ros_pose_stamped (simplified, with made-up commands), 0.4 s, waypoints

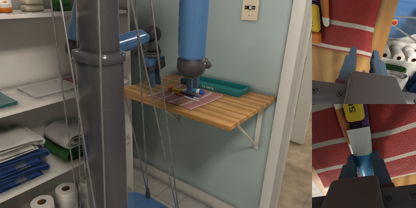R 384 -20 45, 0 0 -100, 100 -5 0, 30. L 273 110 72, 9 0 -100, -99 5 -9, 27. Base. Camera -678 -745 447, 70 62 -35, 67 -74 1
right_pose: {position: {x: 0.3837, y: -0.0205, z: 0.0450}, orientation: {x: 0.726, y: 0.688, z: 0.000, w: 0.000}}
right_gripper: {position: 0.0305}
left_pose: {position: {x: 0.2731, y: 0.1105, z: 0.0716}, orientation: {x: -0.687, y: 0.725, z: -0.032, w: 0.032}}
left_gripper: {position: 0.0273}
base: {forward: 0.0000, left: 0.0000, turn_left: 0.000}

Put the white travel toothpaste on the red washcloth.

right_pose: {position: {x: 0.3838, y: -0.0210, z: 0.0411}, orientation: {x: 0.726, y: 0.688, z: 0.001, w: 0.000}}
right_gripper: {position: 0.0226}
left_pose: {position: {x: 0.2732, y: 0.1103, z: 0.0715}, orientation: {x: -0.690, y: 0.723, z: -0.030, w: 0.030}}
base: {forward: -0.0005, left: 0.0001, turn_left: 0.000}
